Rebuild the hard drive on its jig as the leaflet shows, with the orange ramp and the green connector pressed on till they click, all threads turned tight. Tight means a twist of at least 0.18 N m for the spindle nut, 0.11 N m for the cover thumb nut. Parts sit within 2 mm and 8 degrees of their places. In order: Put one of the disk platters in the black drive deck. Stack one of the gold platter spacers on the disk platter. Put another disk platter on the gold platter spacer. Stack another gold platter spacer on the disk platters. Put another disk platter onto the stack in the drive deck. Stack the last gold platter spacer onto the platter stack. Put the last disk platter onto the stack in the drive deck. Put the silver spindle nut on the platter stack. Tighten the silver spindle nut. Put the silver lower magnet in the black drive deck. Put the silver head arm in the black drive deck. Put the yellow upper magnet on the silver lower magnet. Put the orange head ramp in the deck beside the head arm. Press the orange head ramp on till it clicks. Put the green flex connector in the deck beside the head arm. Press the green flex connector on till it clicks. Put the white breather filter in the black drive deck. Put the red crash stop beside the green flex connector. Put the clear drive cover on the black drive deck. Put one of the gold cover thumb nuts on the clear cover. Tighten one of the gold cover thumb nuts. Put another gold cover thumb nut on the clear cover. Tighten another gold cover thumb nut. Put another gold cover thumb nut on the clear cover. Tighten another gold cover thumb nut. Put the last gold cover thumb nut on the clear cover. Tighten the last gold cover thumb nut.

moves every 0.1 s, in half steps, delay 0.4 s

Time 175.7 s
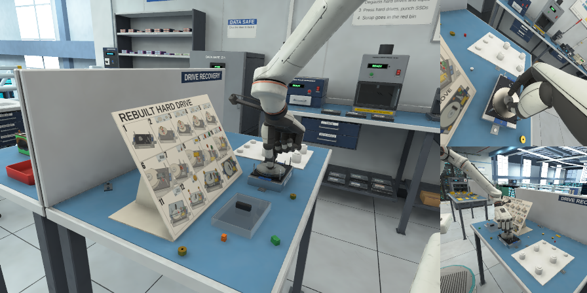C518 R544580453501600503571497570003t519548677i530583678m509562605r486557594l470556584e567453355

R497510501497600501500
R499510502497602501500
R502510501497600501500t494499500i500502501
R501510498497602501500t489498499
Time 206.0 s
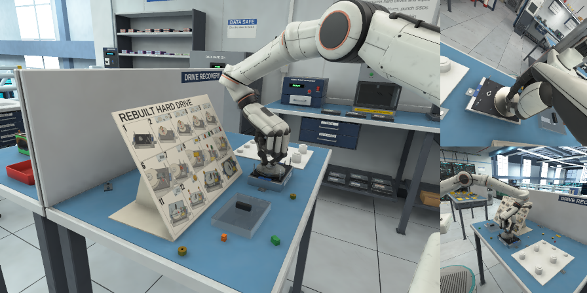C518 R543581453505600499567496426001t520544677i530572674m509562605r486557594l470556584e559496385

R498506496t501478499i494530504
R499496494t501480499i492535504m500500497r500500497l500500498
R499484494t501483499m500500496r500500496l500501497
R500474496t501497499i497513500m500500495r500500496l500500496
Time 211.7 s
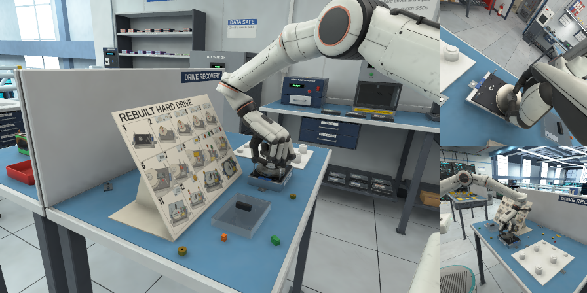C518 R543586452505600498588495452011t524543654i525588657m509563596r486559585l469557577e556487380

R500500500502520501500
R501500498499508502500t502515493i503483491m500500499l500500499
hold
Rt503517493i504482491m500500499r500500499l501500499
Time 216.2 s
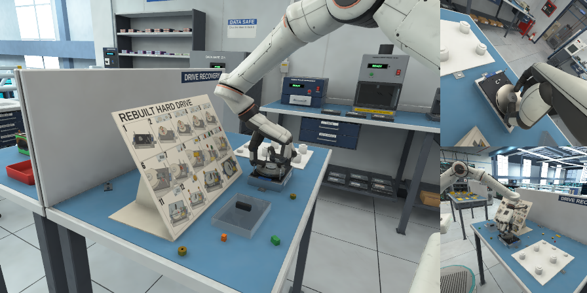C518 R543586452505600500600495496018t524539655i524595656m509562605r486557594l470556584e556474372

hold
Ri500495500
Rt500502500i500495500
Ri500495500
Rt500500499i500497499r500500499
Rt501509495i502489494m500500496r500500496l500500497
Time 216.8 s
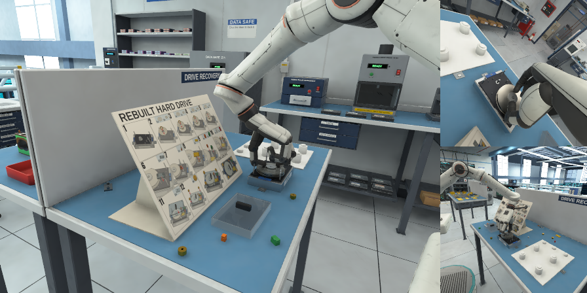C518 R543586452505600500600495495013t524542655i524591656m509562605r486557594l470556584e556474372

Rt502518491i503482490m500499495l501500496
Rt502520491i504480489r500500496
Rt503522490i505478489m500500495r499500496l501501496
R501498498499506502500m500500495r499500496
R500498500500518500500r500500496l501501497
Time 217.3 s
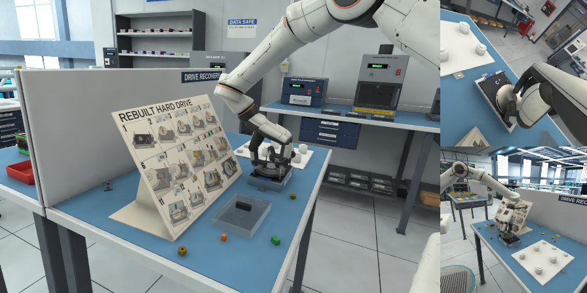C518 R543586452505600500600495495011t524543654i525589657m509562603r486557592l470556583e556474372

R499500502500528500500t505522490i500478488m500500496r500501496l500501497
R499500502502532501500m500500496r500501496l500501497
R500500500501534503500
R500500500499534502500t508522490m500501497r500501497l500501497
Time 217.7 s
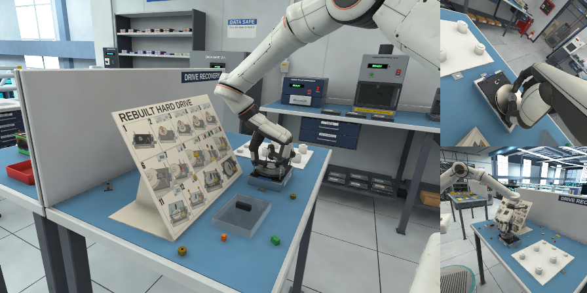C518 R543586452505600499599495489010t521543655i530588657m509561596r486557586l470557578e556476373

R500500500500530500500
R500500500500526500500m500502498r499502498l500501498
R500500500500518500500
Rm500502498r499502498
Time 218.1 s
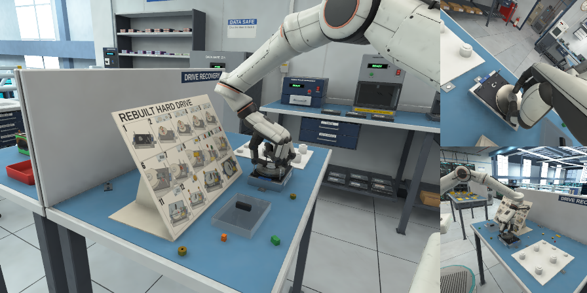C518 R543586452504600499594496467010t521544655i526588657m509561592r486558583l470558575e556481376

R500500500499502502500
hold
hold
hold
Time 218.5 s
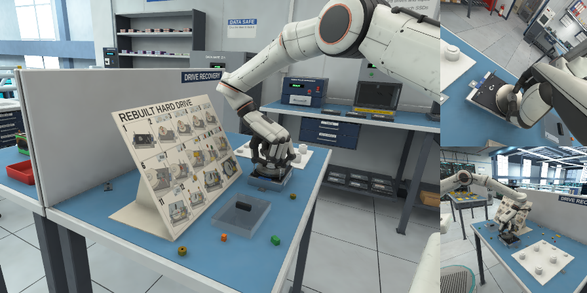C518 R543586452505600498588495453011t522544655i525588657m509563590r486560580l469559573e556487380

R500500500500520500500
R500500500500540500500
R501500503500544500500
R502500501500536500500
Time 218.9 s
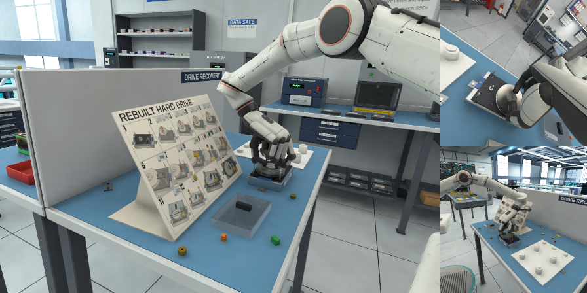C518 R543586452504600498588496452011t522544655i525588657m509564589r485561580l469559572e556487380

R502500501500520500500
hold
hold
Rt507522489
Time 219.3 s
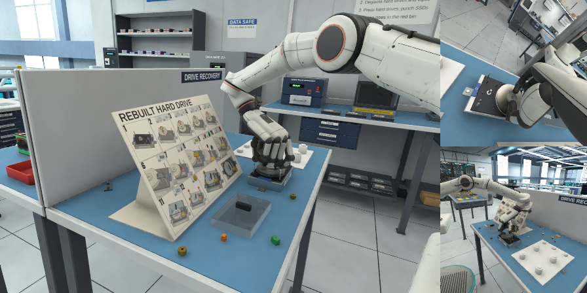C518 R543586452504600497572495431011t522544655i525588657m509564589r485561580l469559572e557494384

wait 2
R502500501500516500500
R502500501500530500500
R503500502500532500500
R503500502502526501500
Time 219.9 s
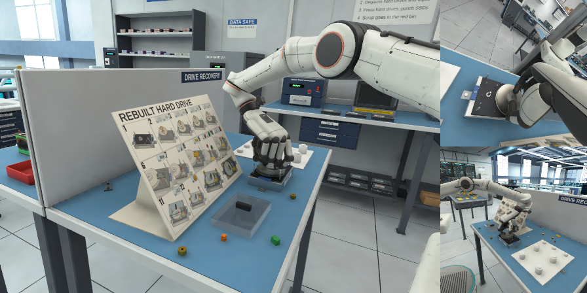C518 R542586452504600497569495428011t523544655i525588657m509564589r485561580l469559572e558497385

hold
R503500502499504502500
hold
hold
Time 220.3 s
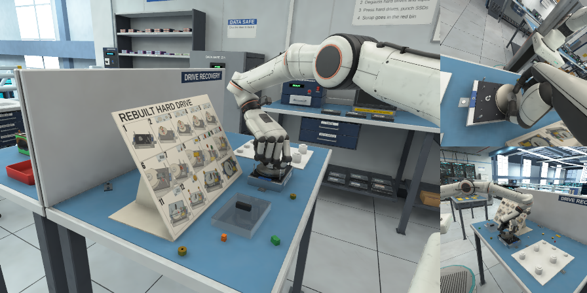C518 R542586452503600496554495416011t523544655i525588657m509564589r485561580l469559572e560502387

hold
Rt504511496i502489495
Rt500501500i500499500
Rt500499500i500501500
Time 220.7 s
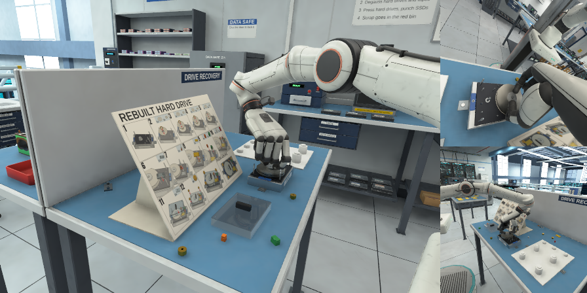C518 R542586452502600496551495414011t523544655i525589657m509564589r485561580l469559572e561503388

R504500500t500497500i500502500
Rt500496500i500502500
Rt500496500i500503500
Rt500496500i499505500m500498506r500500504l501498504
Ri499503500m500497510r500498505l500498504
Rt501499500m500497511r500497510l501498508
Ri500500499m499500509l501498506
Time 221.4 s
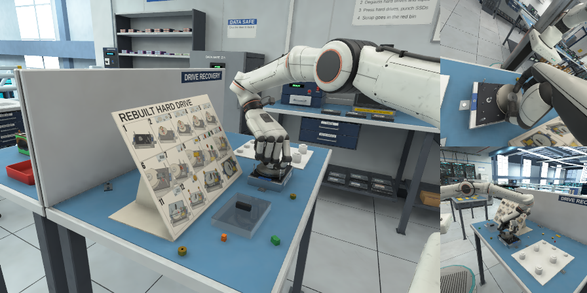C518 R543586453502600496551495414015t523541655i525591657m509564589r485561580l469559572e561504388

Ri500500499m499501506r500500505l501500504
R500498496500498500500m500501504r500500503l500500502
R500498496500494500500r500500503l500500503
R501498498503490499500
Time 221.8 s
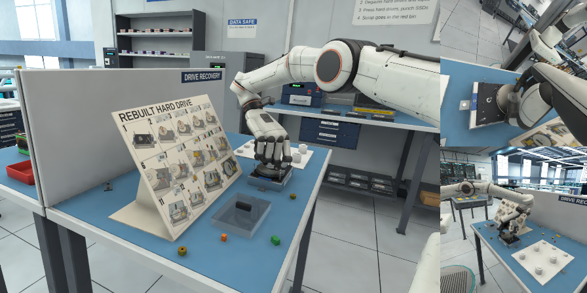C518 R543586453502600496551495414018t524538655i524595657m509561600r486558588l469557579e561503389

R501496498503472499500m500500501r500500502l501500502
R500494496500444500500l501500501
R501494494500424500500
R501496494501420498500
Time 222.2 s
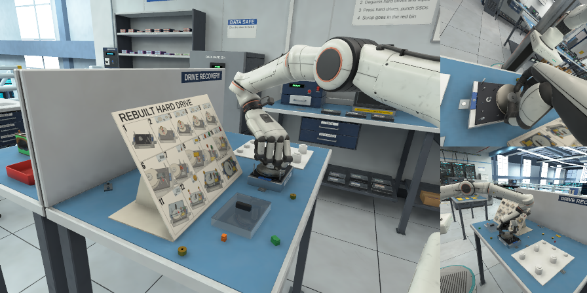C518 R542586453503600496553495416018t524539655i524595656m509562605r486558592l469556583e561503388

R502498497501418498500
R502498497501418498500
R502498497501436498500
R500498496501468498500
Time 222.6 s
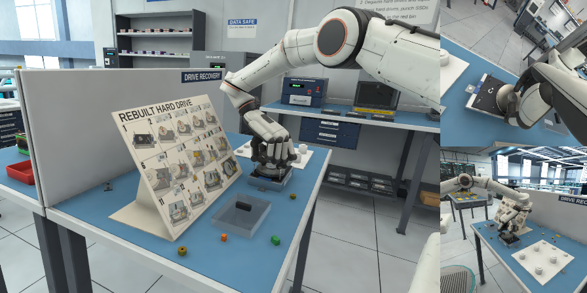C518 R543586452503600497584496446018t524539655i524595656m509562605r486558594l470556584e557492383

R501498498
hold
hold
hold
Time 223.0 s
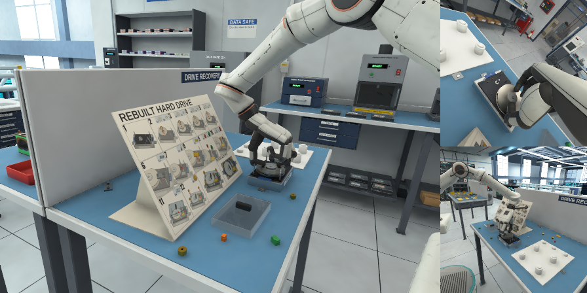C518 R543586452504600499600496495018t524539655i524595656m509562605r486558594l470556584e556475372

Rt500503500i500497500
Rt500505500i500495500
hold
Ri500495500
Rt500501500i500495500
Rt500497500i500499500
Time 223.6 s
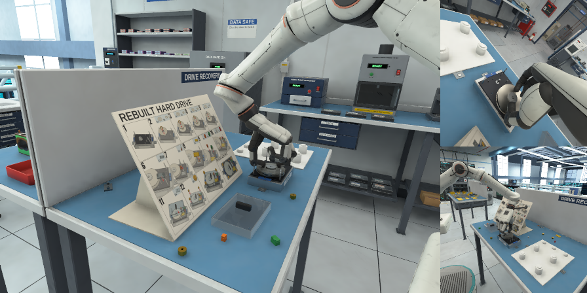C518 R543586452505600500600495496017t524539655i524594656m509562605r486558594l470556584e556474372

Rt501501498i501497498m500500499r500500499l500500499
Rm500500497r500500497l500500498
R501498498500502500500t501504499i501495499m500500497l500500497
R500498500502512501500t500504499i500494498m500500497r500500497
R500498500502524501500t500505499m500500497r500500497l501500498
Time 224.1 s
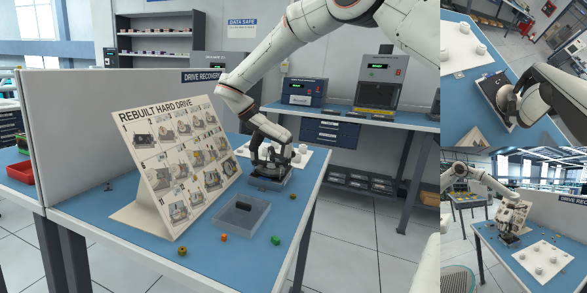C518 R543586452505600500600495495012t524542655i525589657m509562605r486558594l470556584e556474372

R498500499500532500500i501493497m500500497l501501498
R500500500500534500500t501506498r500501498
R500500500499534502500t502506498i502492497
R501500498499532502500t502507498i501491497m500500499r500501498l500500499
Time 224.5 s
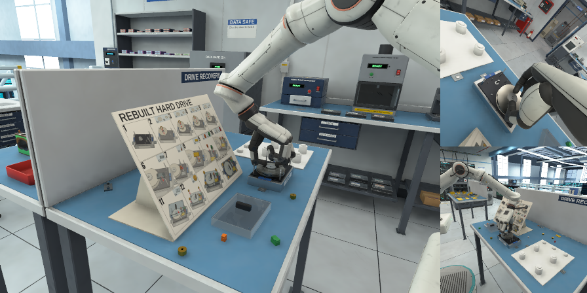C518 R543586452505600500599495489011t524543654i525589657m509562602r486557590l469556581e556475372

R500500500500528500500t502507497i501491496m500500498
R500500500500522500500t502508497i501490496
R501500498499514502500r500500499l501500499
Rt502509496i502489495m500500499r500500499
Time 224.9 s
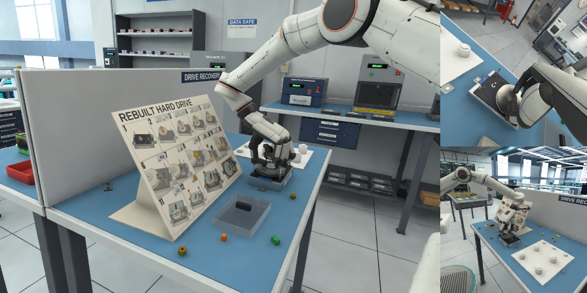C518 R543586452504600499593496464010t523544654i525589657m509562599r486558588l470557580e556482377

hold
Rt502510496i502488495m500500499r500501499l500501499
hold
Rt502512495i502487494m500501499r500501498
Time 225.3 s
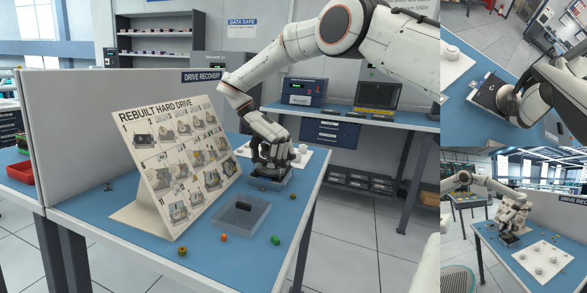C518 R543586452504600498588496452010t524544655i525588657m509562597r486558586l470557578e556487380

hold
Rt503513495i503486494m500500498l501500499
R500500500500504500500
R500500500500520500500t503514494i503485493r499500499l500500499
R500500500500538500500
R500500500500542500500t503515494i502484492m500501499r500500499l500500499
R502500501500536500500
R500500500500520500500t503516493i503482491m500501498r500501498l501500499
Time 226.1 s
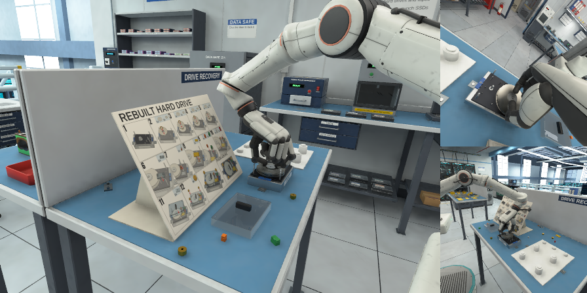C518 R543586452504600498587496451010t524544655i525588657m509562595r486559584l470558577e556487380

hold
R501500498t504517492i504481490l500501499
hold
Rt503519492i503480490m500500499r500501499l500501499
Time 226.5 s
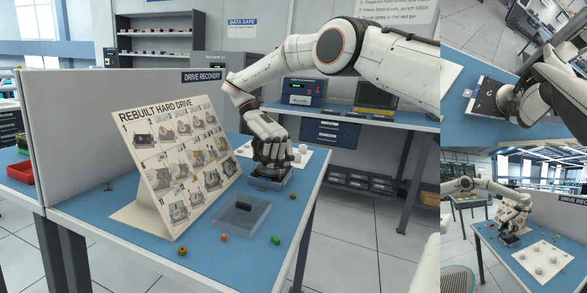C518 R543586452504600497570495429011t524544655i525589657m509563594r486559583l469558576e558496385

hold
Rt504520491i504479489m500500499r500501499l501500499
hold
R501500498500504500500t504521490i504478488m500500499r499500499
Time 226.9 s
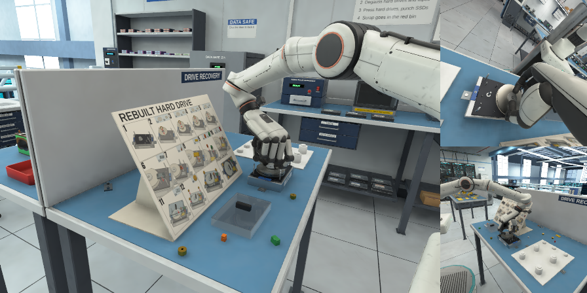C518 R543586452504600497569495427011t524544655i526589657m509563592r486560582l469559575e558497385

R503500502500516500500
R503500502501528503500
R502500501502530501500m500501499r500501499l500501499
R502500501500524500500
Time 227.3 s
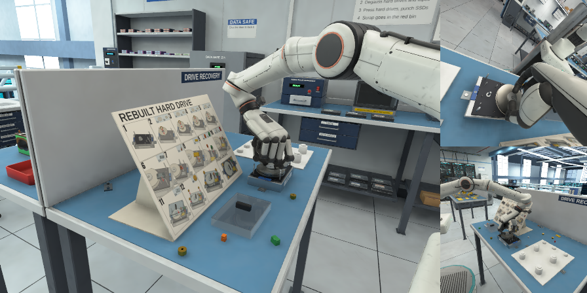C518 R542586452504600497569495427010t524544655i528588657m509563591r486561581l469559574e558497385

R502500501500514500500
hold
hold
hold
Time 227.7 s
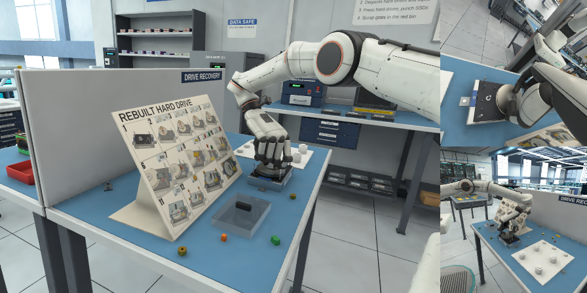C518 R542586452503600497556495417011t524544655i526589657m509564590r485561580l469559573e560501387

hold
Rt502511495i501488494
Rt499500500i500499500
Rt500499500i500501500
Rt500498500i500502500
Rt500497500i500503500
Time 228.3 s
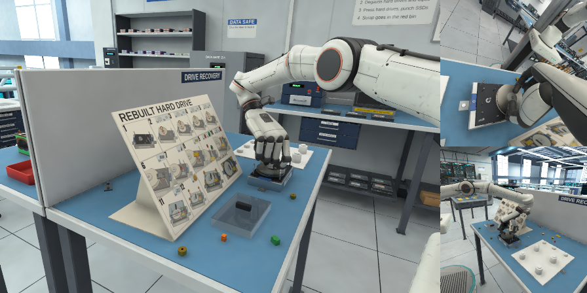C518 R542586452503600496550495414011t524544655i526589657m509564590r486561580l468560573e561503388

Rt500496500i500503500
Rt500496500i499505500m500498506r500497504l501497503
Rt501497500i499503499m500499508r500498504l500498504
Rm500500508r500497509l501497507
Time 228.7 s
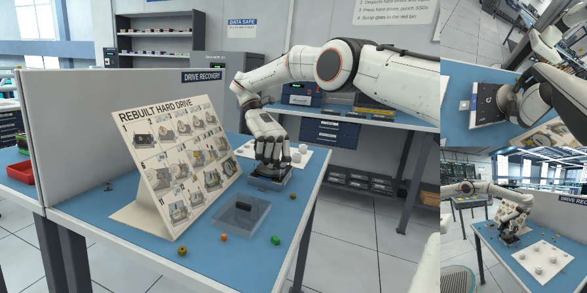C518 R542586453503600496550495414012t523543655i525590657m509564590r486561580l468560573e561503388

Rm500500508r500499507l501499504
Rm500499507r500500505
R500498496500498500500m499499506r500500503l501500502
R500498496500494500500r500500503
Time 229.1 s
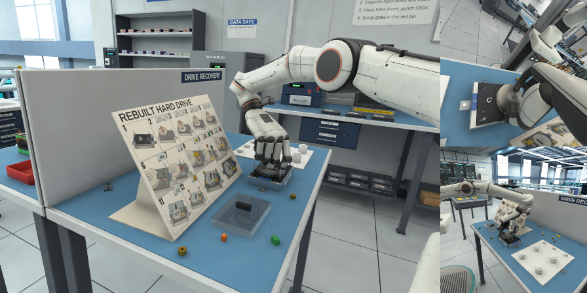C518 R543586453503600496550495414019t524539655i524595657m509563596r486559584l468557576e561503388

R502498497500488500500r500500503l500500502
R502496497500470500500r500500502l500500502
R502496497500444500500i500499500r500499502l500500502
R500496496500426500500l501500502
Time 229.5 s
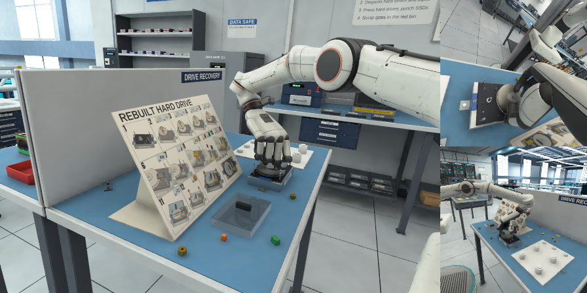C518 R543586453503600496551495414019t524538655i524595657m509562604r486558590l469556580e561503388

R500496496501418498500
R501496494501418498500l501499501
R501498494501418498500
R502498497503438499500
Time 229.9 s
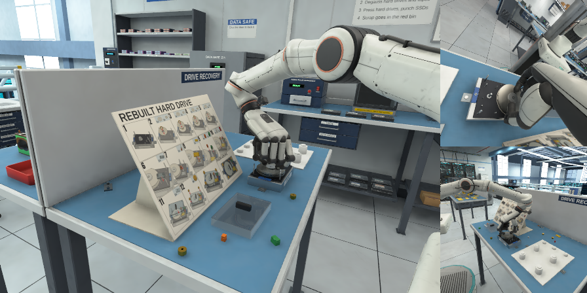C518 R543586453503600497570495428019t524538655i524595657m508562605r486558593l469556583e558496385

R499498497503470499500
hold
hold
hold
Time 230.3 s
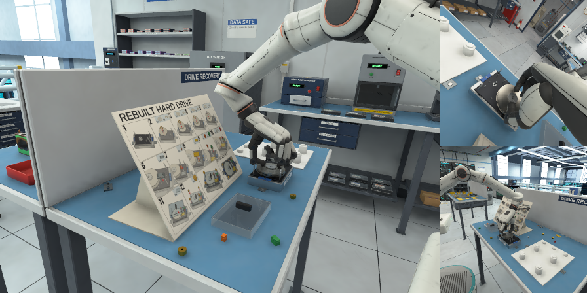C518 R543586452504600499598495482019t524538655i524595657m508562605r486557594l470555584e556478374

hold
Rt500505500i500495500
hold
Ri500495500
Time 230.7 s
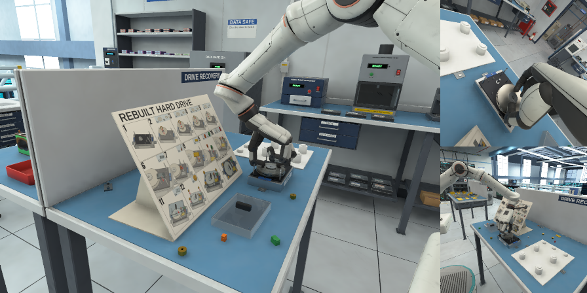C518 R543586452505600500600495495019t524538655i524595657m508562605r486557594l470555584e556474372

Rt500502500i500495500
Ri500499500
R501498498t500502500i500500499
Rt500501498i501495497m500500499r500501498l500500499
Rm500500498r500501497l500501498
Rt501502498i501494498m500500497r500501496l500501497
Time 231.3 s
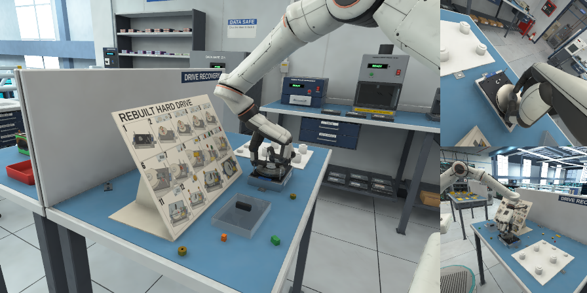C518 R543586452505600500600495495011t524543655i524590657m508562605r486557594l470555584e556474372

Rt501504499i501494498m500500496r500500497
R500498500500506500500t501505499i501494498r500500497l501500498
R500498500500518500500i501493498m500500497l501500498
R500498500500528500500t501506498i501492497r500501498
R500500500500534500500t501507498i501491497r500501498
R500500500499534502500t502508497m500500499l500501499
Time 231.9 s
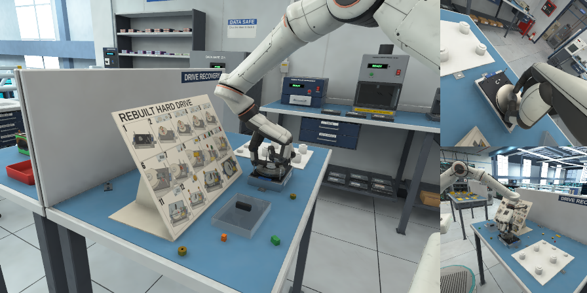C518 R543586452505600500600495495011t524543654i525589656m509562601r486558590l469556581e556474372

R501500498499532502500i502490496m500500499
R501500498500530500500t503509497m500500498r499500499l500500499
R500500500500528500500i502489495r499500498
R500500500499520502500t503510496l501500499
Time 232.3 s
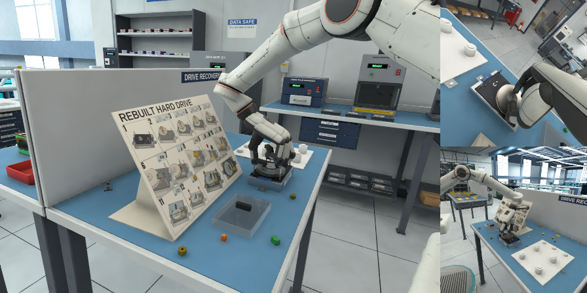C518 R543586452505600499596495474010t523544654i525589657m509562599r486558588l470556579e556479375

hold
R501500498500502500500t503511495i502487494m500501499r500501499l501501499
hold
Rt503512495i502486494m500500498r500501499l500500499
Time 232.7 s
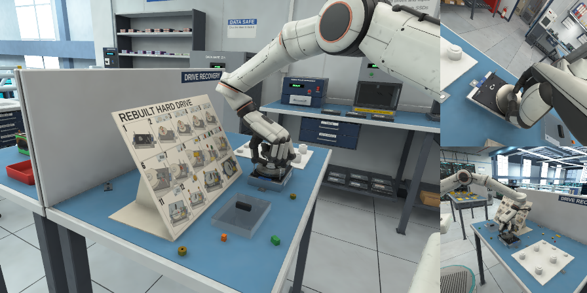C518 R543586452505600498589495454010t523544655i525589657m509562597r486558586l469557578e556486379

hold
Rt503514495i502485493r500501498l500500499
hold
Rt504515494i503484492m500501499l501501499
R501500498500512500500
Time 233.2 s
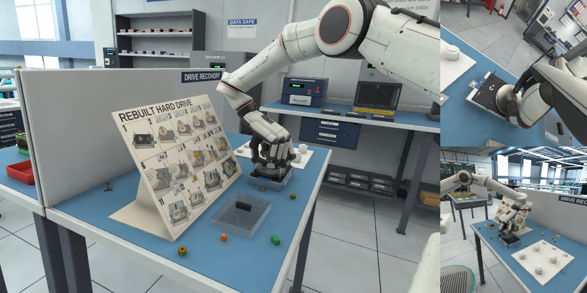C518 R543586452504600498588495453010t523544655i525589657m509562595r486559585l469558577e556487380

R500500500500532500500t504516493i503483491m500501498r500500499l501500499
R500500500500542500500
R500500500500540500500t504517493i504482491r500500498l500500499
R500500500499528502500
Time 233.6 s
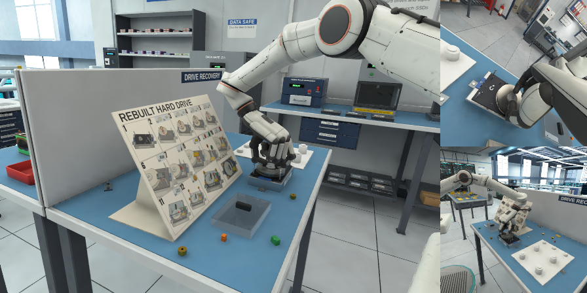C518 R543586452504600498587495452010t523544655i525589657m509563594r486560583l469558576e556487380

R501500498499514502500t504518492i504480490m500500499r500501499l500501499
hold
Rt504519491i502479489m500500499r499501499
hold
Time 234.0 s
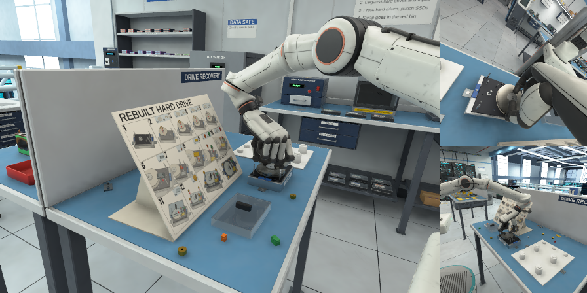C518 R543586452504600497571495430011t523544655i526589657m509563592r486560582l469558575e558495384

hold
R501500498t505521490i505478488m500500498r500501499l501500499
hold
hold
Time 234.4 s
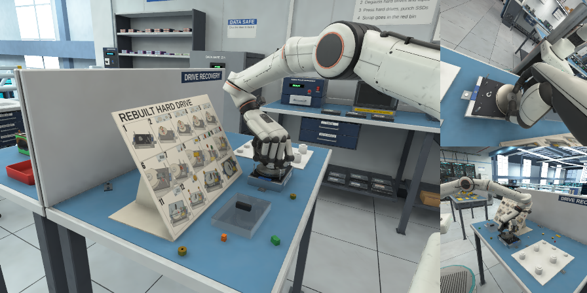C518 R543586452503600497569495428011t523544655i525589657m509563591r486561581l469559574e558497385

Ri501477487m500501499r500500499l500500499
R503500502500508500500
R502500501500522500500
R503500499500530500500
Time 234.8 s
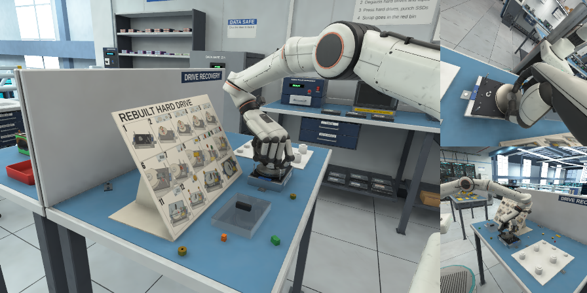C518 R542586452503600496568495427010t524545655i529589658m509563590r486561581l469559573e558497385

R503500499500528500500
R503500499500520500500
R501500498500510500500
hold
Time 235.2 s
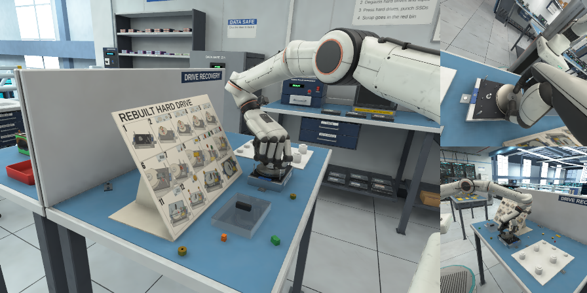C518 R542586452503600496560495420011t524544655i525589658m509564589r486561580l469559572e559499386

R501500498
hold
hold
Rt503511496i502488494
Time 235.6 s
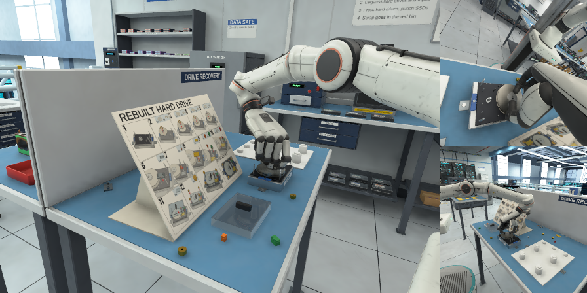C518 R542586453503600496551495414011t523544655i525589658m509564589r486561580l469559572e561503388

Rt499500500i500499500
Rt500499500i500501500
Rt500498500i500502500
Rt500497500i499503500
Rt500496500i499503500
Rt500496500i499504499m500498506r500499502l501498504
Rt501497500i500503499m500497510r500497509
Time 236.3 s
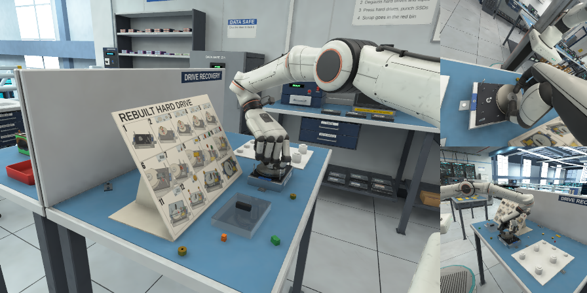C518 R542586453503600496551495414011t523544655i524590658m509564589r486561580l469559572e561503388

Rm500497511r500499507l501498508
Rm500500509r500499504l501499506
Ri500499500m500501506r500500503
R502498497502498501500m500501504l500500502
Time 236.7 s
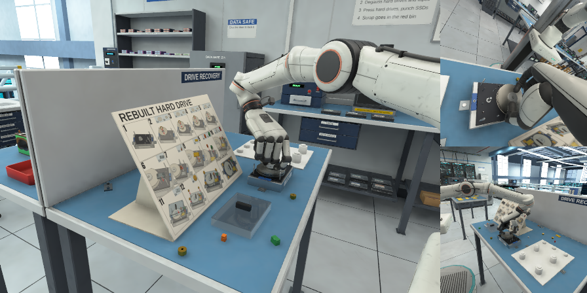C518 R542586453503600496550495414017t523540655i524594657m509563592r486560581l469558574e561504388

R502498497502494501500r500500503l500500503
R499496497500488500500r500500503
R499496497500470500500m500500501r500500503
R502496497500444500500r500499502l501499501
